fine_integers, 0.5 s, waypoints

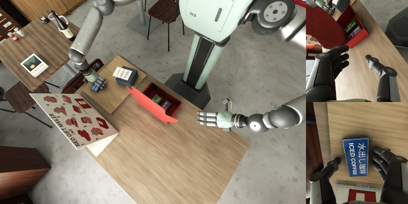R 641 -431 28, 1 0 -100, -25 97 0, 83, tips 0 -51 145, 23 49 147, 0 49 147, -23 50 147. L 438 270 173, 19 -72 -67, -70 38 -61, 40, tips 0 30 145, 23 -28 147, 0 -28 146, -23 -28 147. Base. Camera 729 229 894, -24 -28 -93, -64 77 -6
64117,-43117,2766,-3910,31108,24,8270,0,-5107,14467,2303,4948,14671,0,4933,14667,-2303,4960,14694,43829,26978,17345,11598,-24830,12042,4016,0,2966,14476,2303,-2842,14650,0,-2820,14624,-2303,-2792,14672,0,0,0

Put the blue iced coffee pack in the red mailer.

64180,-43073,2883,-3902,31034,-3,5473,0,-3810,14469,2303,3257,14668,0,3266,14666,-2303,3285,14691,43855,26983,17328,11602,-24828,12031,3994,0,2993,14479,2303,-2824,14650,0,-2828,14618,-2303,-2767,14665,0,1,-2
